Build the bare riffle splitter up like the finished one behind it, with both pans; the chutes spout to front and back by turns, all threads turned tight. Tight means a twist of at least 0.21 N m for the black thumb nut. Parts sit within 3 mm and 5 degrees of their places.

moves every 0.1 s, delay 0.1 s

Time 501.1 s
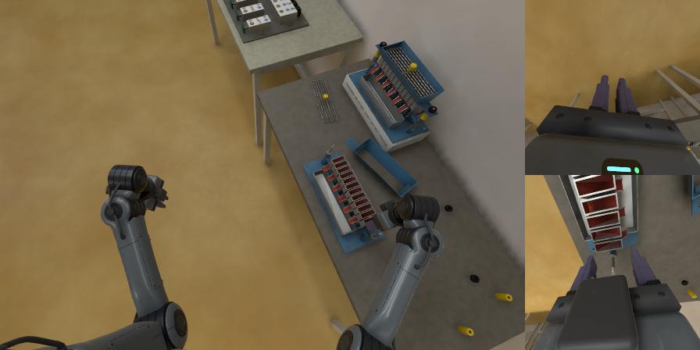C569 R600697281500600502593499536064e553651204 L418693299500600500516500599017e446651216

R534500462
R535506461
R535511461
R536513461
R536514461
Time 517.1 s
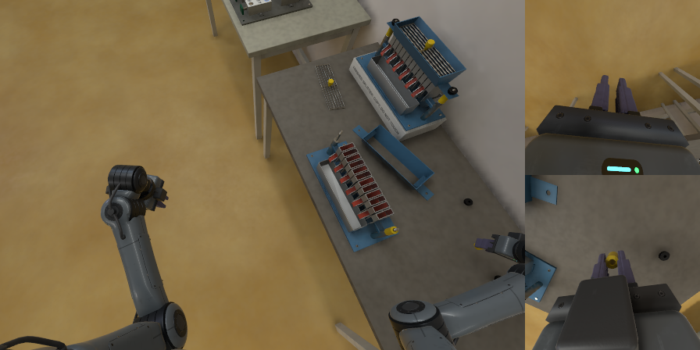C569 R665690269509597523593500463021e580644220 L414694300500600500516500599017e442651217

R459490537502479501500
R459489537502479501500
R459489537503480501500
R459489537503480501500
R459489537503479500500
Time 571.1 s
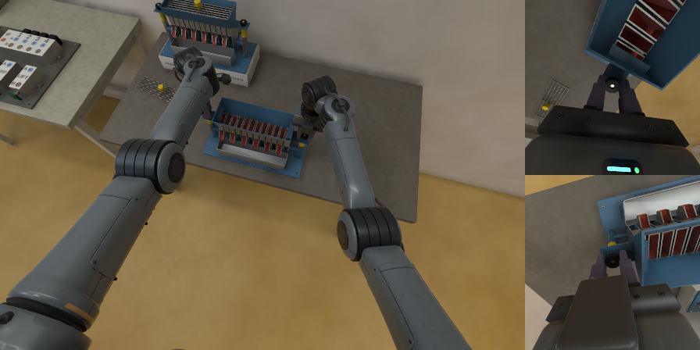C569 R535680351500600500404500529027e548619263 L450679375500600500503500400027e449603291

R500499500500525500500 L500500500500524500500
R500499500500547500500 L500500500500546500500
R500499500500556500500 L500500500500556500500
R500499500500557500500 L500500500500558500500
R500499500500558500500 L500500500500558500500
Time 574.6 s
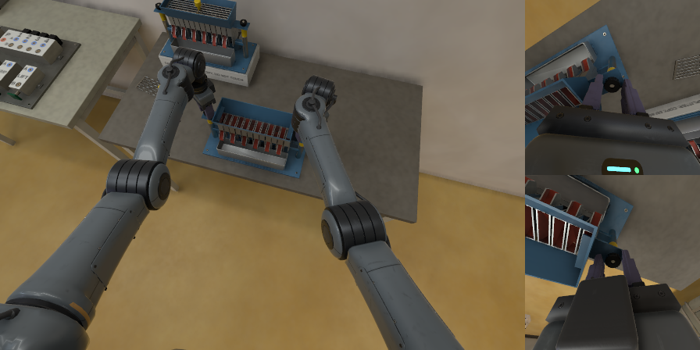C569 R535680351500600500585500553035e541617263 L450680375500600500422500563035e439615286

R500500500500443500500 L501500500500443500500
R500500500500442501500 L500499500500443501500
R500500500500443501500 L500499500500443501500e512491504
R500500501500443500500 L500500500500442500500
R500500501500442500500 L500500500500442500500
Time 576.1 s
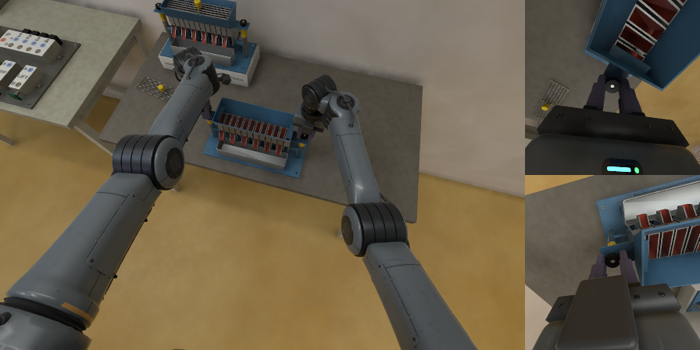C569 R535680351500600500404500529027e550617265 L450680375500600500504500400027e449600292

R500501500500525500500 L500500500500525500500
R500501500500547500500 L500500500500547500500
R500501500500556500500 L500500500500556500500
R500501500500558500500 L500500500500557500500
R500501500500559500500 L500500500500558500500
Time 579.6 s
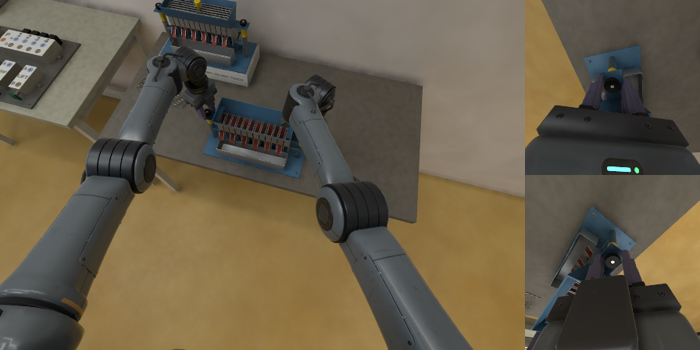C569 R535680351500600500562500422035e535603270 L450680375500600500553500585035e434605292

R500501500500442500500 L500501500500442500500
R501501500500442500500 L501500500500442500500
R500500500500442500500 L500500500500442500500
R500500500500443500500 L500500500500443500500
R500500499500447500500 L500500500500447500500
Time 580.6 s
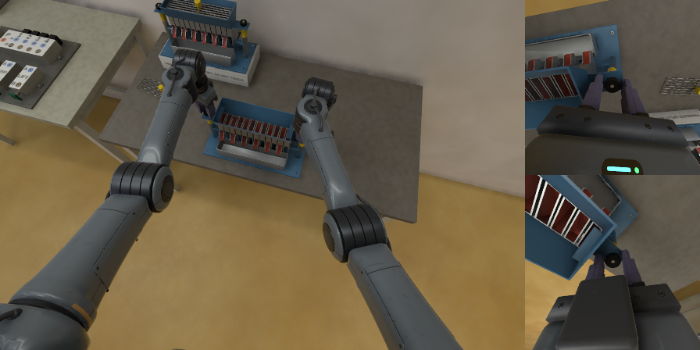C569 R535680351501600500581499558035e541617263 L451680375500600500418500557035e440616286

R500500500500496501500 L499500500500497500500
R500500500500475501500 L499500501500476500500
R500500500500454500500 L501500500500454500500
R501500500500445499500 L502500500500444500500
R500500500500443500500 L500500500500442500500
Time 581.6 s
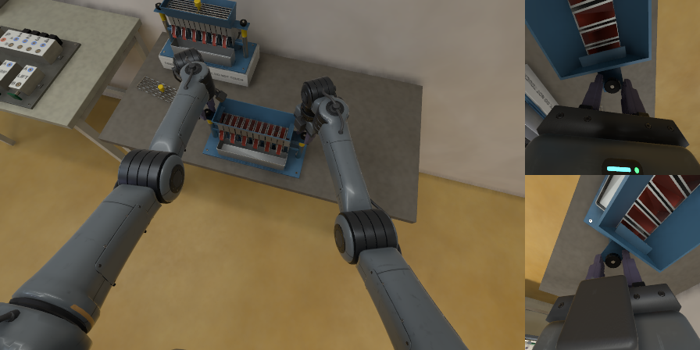C569 R535680351501600500440500580035e547620262 L450680375501600500444501417035e447609289

R500500500500447500486e506493506 L500500500500446500486
R500500500500467500500 L500499500500468500500
L500500500500489500500
R500500500
R500500500500500500500
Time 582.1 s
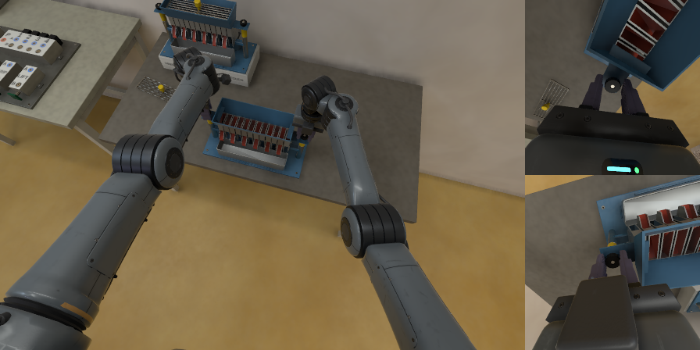C569 R535680351500600500404500530027e550617264 L450680375500600500504500400027e448600292

hold
R500500500500504500500 L500500500500505500500
R500500500500525500500 L500500500500525500500
R500500500500547500500 L500500500500547500500
R500500500500556500500 L500500500500556500500e496522491
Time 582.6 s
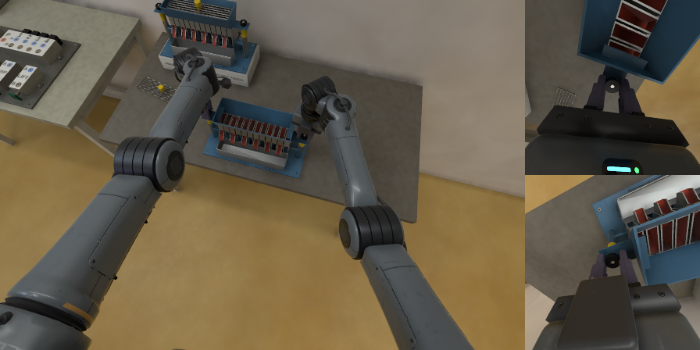C569 R535680351500600500422500562027e548619263 L450680375500600500467500406026e448604291

R500500500500558500500 L500500500500557500500
R500500500500558500500 L500500500500558500500
R500500500500557500500 L500500500500558500500
R500500500500557500500 L500500500500558500500
R500500500500558501500 L500500500501558500500
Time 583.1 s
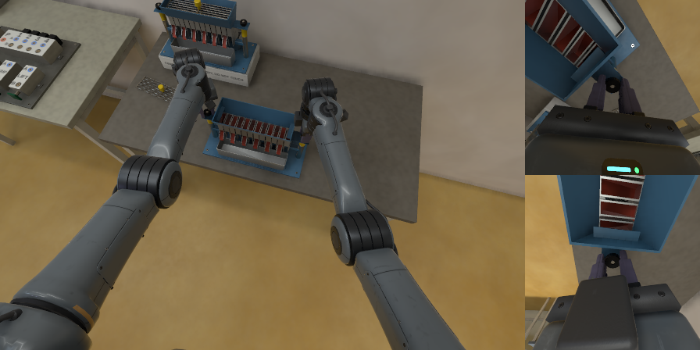C569 R535680351500600500510500600027e545621261 L450680375500600500403500476026e445612287

R500500500500558500500e490492504 L500500500501558500500
R500500500500557500500 L500500500500558500500
R500500500500557500500 L500500500500558500500
R500500500500558500500 L500500500500558500500
R500500500500558500500e489480510 L500500500500558501500
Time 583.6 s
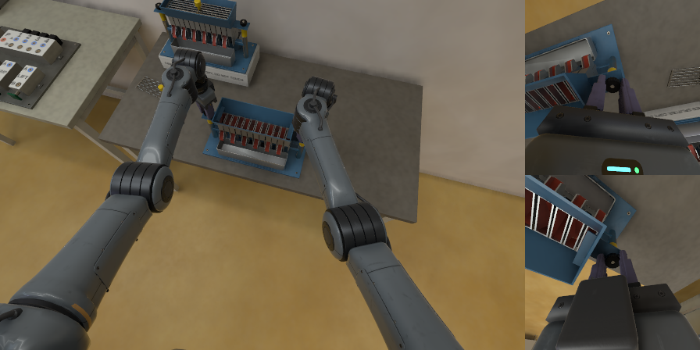C569 R535680351500600500597500524027e539615264 L450680375500600500444500583026e439615286

R500500500500557500500 L500500500500558501500
R500500500500557500500 L500500500500558500500
R500500500500557500500 L500500500500558500500
R500500500500558500500 L500500500500558500500
R500500500500558500500 L500500500500558500500
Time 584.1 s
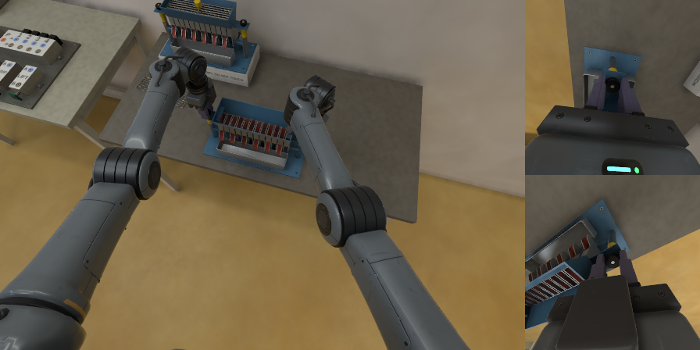C569 R535680351500600500565500424027e536604270 L450680375500600500550500587026e434606292

R500500500500558500500 L500500500500558500500
R500500500500553500510 L500500500500553500510
R500500500500533500508 L500500500500533500508
hold
hold
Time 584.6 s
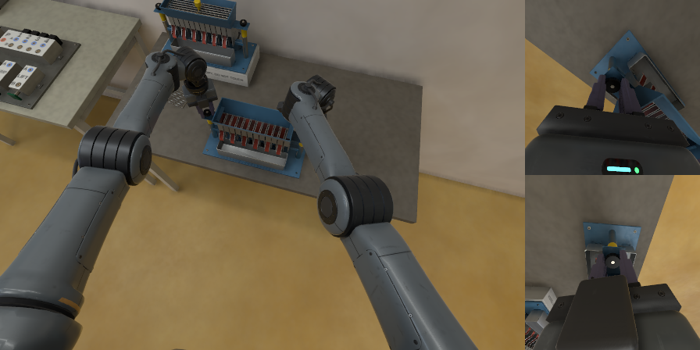C569 R535680351500600500497500400037e536599272 L450680375500600500595500530026e434599295

L500500500500500500500
hold
R500500500500496500500 L500500500500496500500
R500500500500476500500 L500500500500475500500e500509497
R500500500500454500500 L500500500500453500500
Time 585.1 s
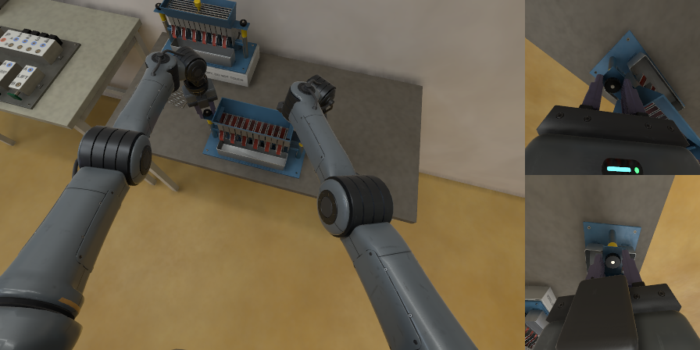C569 R535680351500600500513500401035e535600271 L450680375500600500589500545034e434600294

R500500500500444500500 L500501500500444500500
R500500499500442500500 L500500500500442500500
R500500500500442500500 L500500500500442500500
R500501500500442500500 L500501500500442500500
R501500500500442500500e507522490 L501501500500443500500
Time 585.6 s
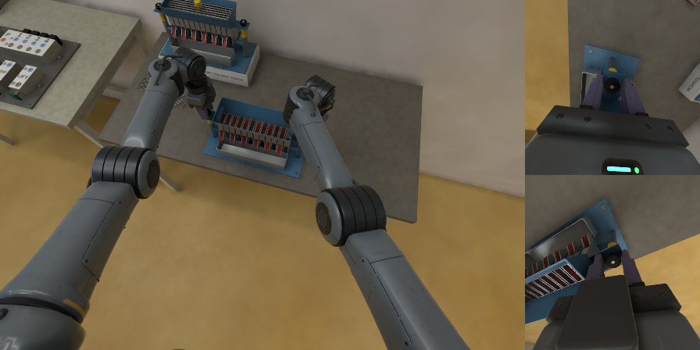C569 R535680351500600500594500466035e536607268 L450680375500600500500500600034e435610290

R501500500500442500500 L501500500500443500500
R500501499500442500500 L501500500500442500500
R499500500500443500500 L500500500500443500500
R500500500500443500500 L500500500500443501500
R500500500500442500500 L500500500500443501500
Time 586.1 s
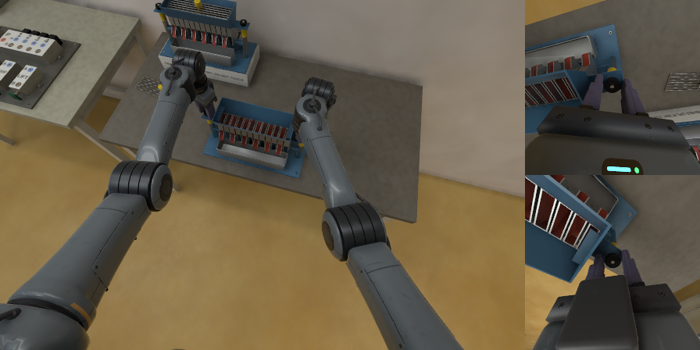C569 R534680351500600500572500570035e541618263 L450680375500600500410500545034e440616286

R501501500500443500500 L500500500500443500500
R500500500500443501500 L500500500500443500500
R500500500500443501500 L500500501500442500500e512487506
R500500501500443500500 L500500501500442501500
R500500501500442500500 L500499500500443501500
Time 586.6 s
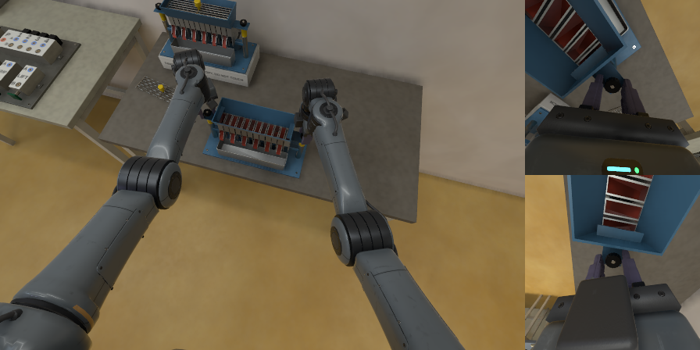C569 R535680351501600500470500595035e546621261 L451680375500600500420500439034e446611288

R500499500500442501500 L500499500500443500500
R500500500500443501500e506495504 L500500499500443500500
R500500500500447500486 L500500500499447500486
R499500500500467500500 L500500500500467500500
L499499500500489500500
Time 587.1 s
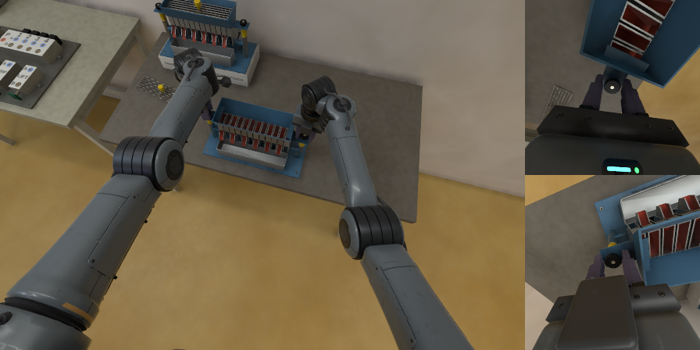C569 R535680351500600500405500530035e549618264 L450680376500600500503500400034e448601292

L500501499
hold
R500500500500500500500
R500500500500504500500 L500500500500504500500
R500500500500525500500 L500500500500525500500
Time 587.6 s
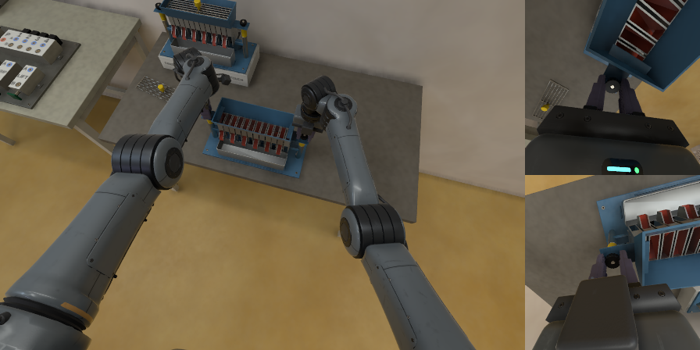C569 R535680351500600500405500532027e549618264 L450680375500600500501500400027e448601292

R500500500500547500500 L500500500500547500500
R500500500500556500500 L500500500500556500500
R500500500500557500500 L500500500501557500500
R500500500500557500500 L500500500501558500500
R501500500500558500500 L500500500500558500500
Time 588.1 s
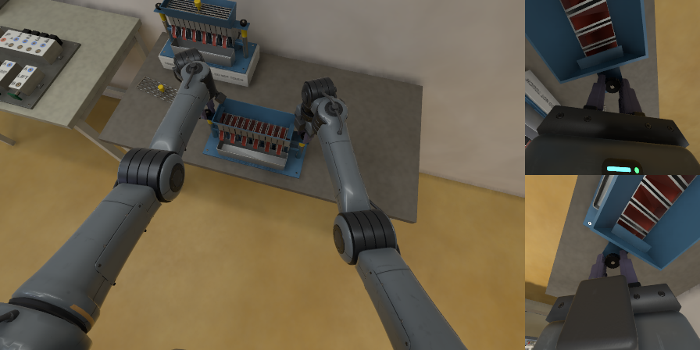C569 R535680351500600500477500597027e546621261 L450680375500600500416500446027e446611288

R501500500500558500500 L500500500500558500500
R500500500500557500500 L500500500500558500500
R500500500500557500500e489491505 L500500500500558500500
R500500500500558500500 L500500500500558500500
R500500500500558500500 L500500500500558500500
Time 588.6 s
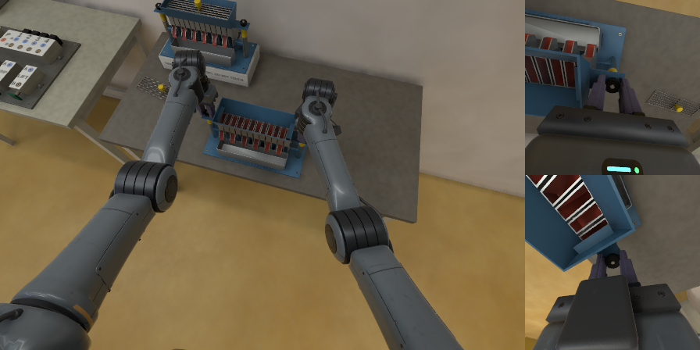C569 R535680351500600500577500564027e541617263 L450680375500600500414500551027e441616286

R500500500500557500500 L500500500500558500500
R500500500500557500500 L500500500500558500500
R500500500500557500500 L500500500500557500500
R500500500500558500500 L500500500500558500500
R500500500500558500500 L500500500500558500500
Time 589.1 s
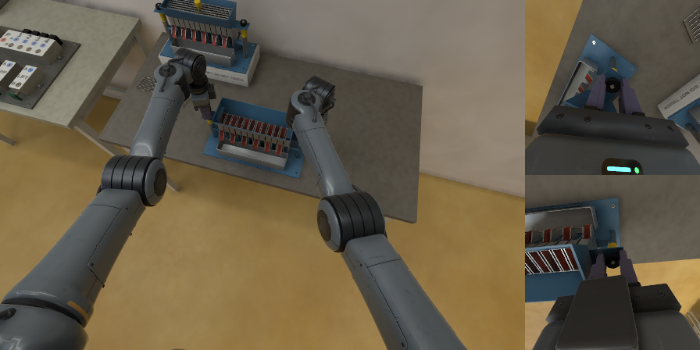C569 R535680351500600500595500470027e537610267 L450680375500600500496500600027e437613288

R500500500500557500500 L500500500500558500500
R500500500500557500500 L500500500500558500500
R500500500500558500500 L500500500500558500500
R500500500500554500510 L500500500500554500510
R500500500500533500508 L500500500500533500508
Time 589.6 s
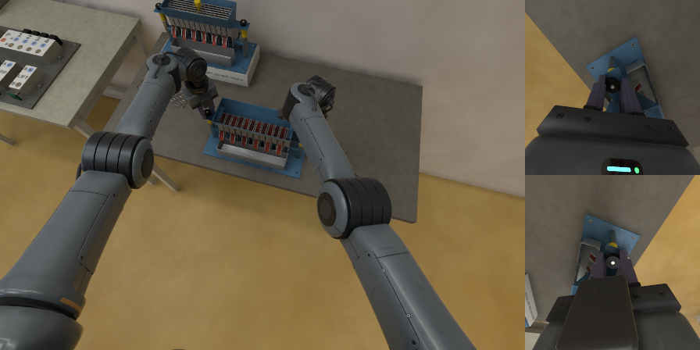C569 R535681351500600500516500401027e535600271 L450680375500600500588500548027e434601294

R500500500500511500500 L500500500500511500500
hold
hold
hold
R500499500500496500500 L500500500500496500500
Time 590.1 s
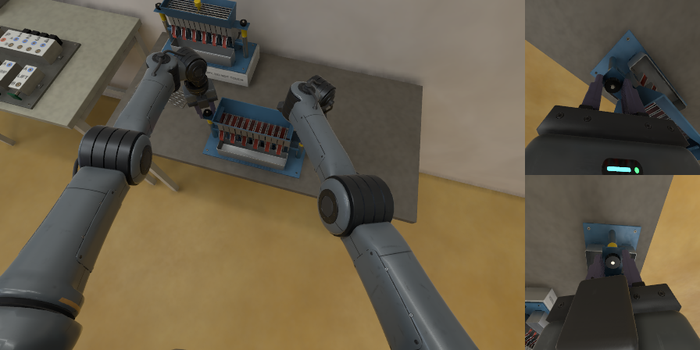C569 R535681351500600500497500400035e536599272 L450680375500600500595500530035e434599295

R500500500500475500500 L500500500500475500500
R500500500500457500500 L500500500500457500500e499513495
R500500499500469500500 L500500500500469500500
R500500499500489500500 L500501500500489500500
hold
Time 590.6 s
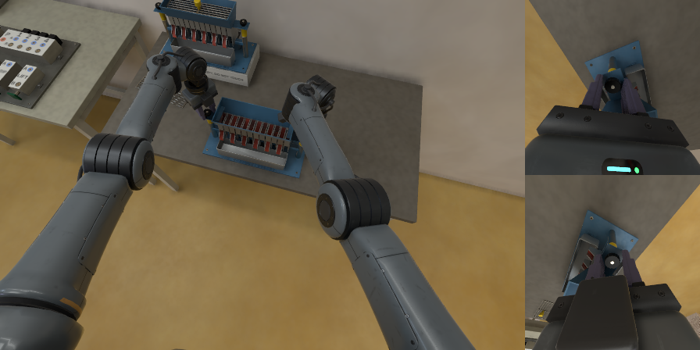C569 R535680351500600500541500409035e535601271 L450680375500600500573500569035e434602293

R500500501 L500500500
hold
hold
R500500500500476500500 L500500500500476500500
R500500500500451500500 L500500500500451500500
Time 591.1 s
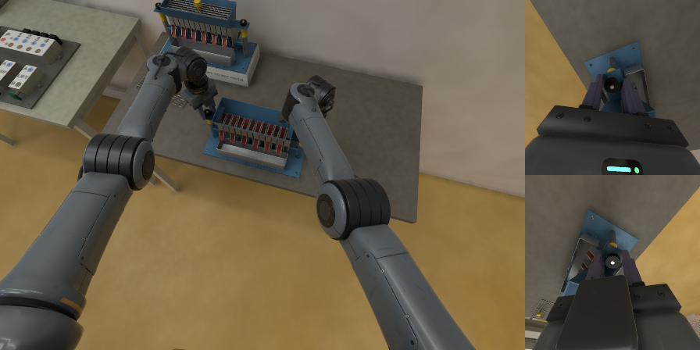C569 R535680351500600500554500416035e535602270 L450680376500600500562500579035e434604293

R500500499500443500500 L500501499500443500500
R500500500500442500500 L500500499500442500500
R500500500500442500500 L501500500500442500500
R501501500500443500500 L501500500500443500500
R500501500500443500500 L500500500500443500500
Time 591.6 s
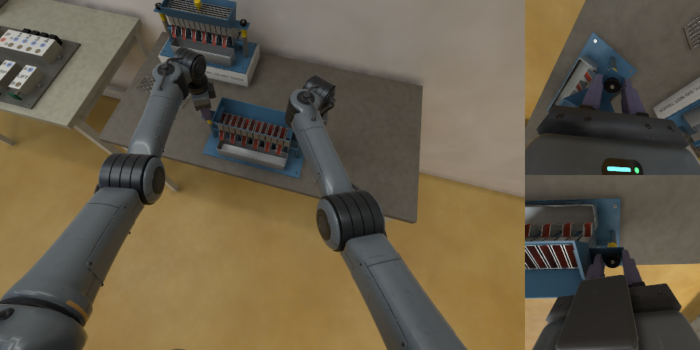C569 R535680351500600500600500499035e537609267 L450680375500600500467500595035e436612289

R500500500500442500500 L500501500500442500500
R500500500500442500500 L500500501500442501500
R500500500500443500500 L501500500500443501500
R500500500500443500500 L500499500500443500500
R500500500500442500500 L500500500500443500500
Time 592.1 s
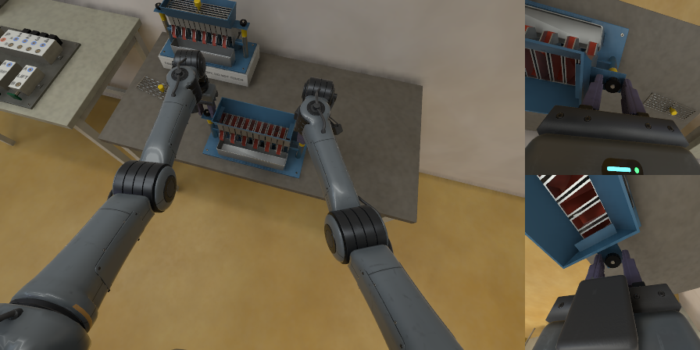C569 R535680351501600500535500594035e543620262 L450680375501600500400501502035e442615286

R500501500500442501500 L500500501500443501500e512487506
R501500501500443501500 L500500501500443501500
R500500500500443500500 L500499500500443500500
R499500500500443500500 L500500500500442500500
R500500500500443500500 L499500500500442501500
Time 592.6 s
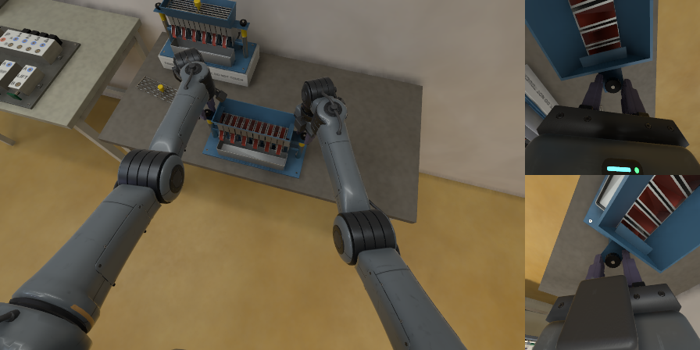C569 R534680351501600500432500573035e547620262 L450680375500600500454500411035e447607290

R500499501500447501486 L500499500500447500486
R500500500500467501500 L500499500500467500500
R500500500500489500500
hold
hold
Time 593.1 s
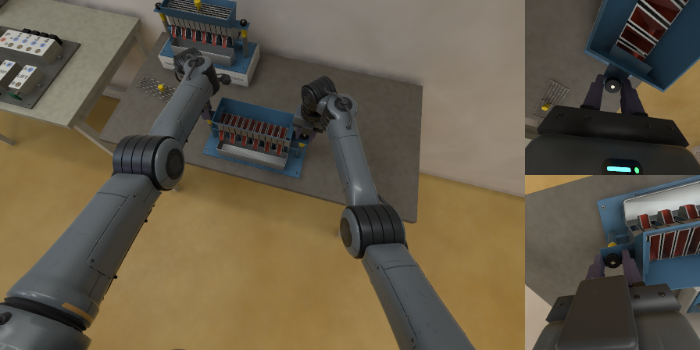C569 R535680351500600500404500529028e549618264 L450680375500600500504500400027e448601292

R500500500 L500501500
R500500500500504500500 L500501500500504500500
R500500500500525500500 L500501500500525500500
R500500500500547500500 L500501500500547500500
R500500500500556500500 L500501500500556500500
